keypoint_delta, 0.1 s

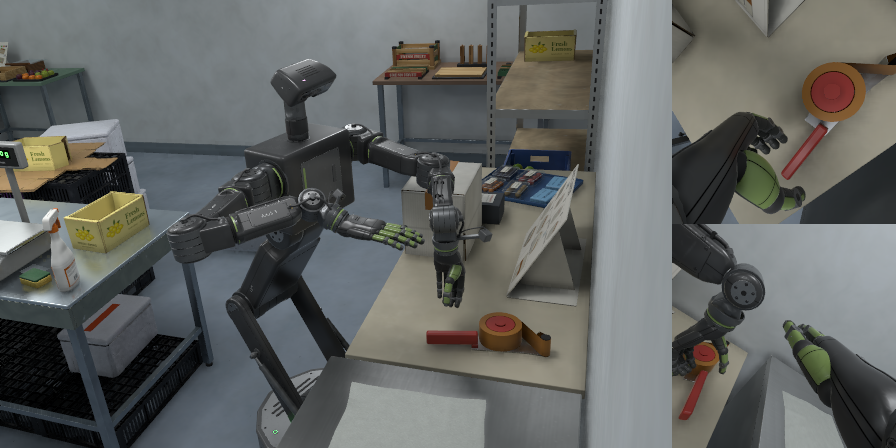R 55 748 1377, 40 90 -16, 83 -43 -35, 30, tips 55 104 74, 27 143 97, 4 153 102, -18 145 98, -40 122 85. L 211 915 1428, -22 84 -50, -37 -55 -75, 62, tips 15 -9 124, 21 -86 125, 4 -86 125, -12 -85 121, -28 -87 109. Base. Camera 1845, -4 42 90, 100 9 0

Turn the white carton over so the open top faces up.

R500500500504499499497503502t500500500i500499500m500500500r500500500l500500501 L500501500502502504498497497t500499500i500502500m500501500r500500500l500500500 B500500500
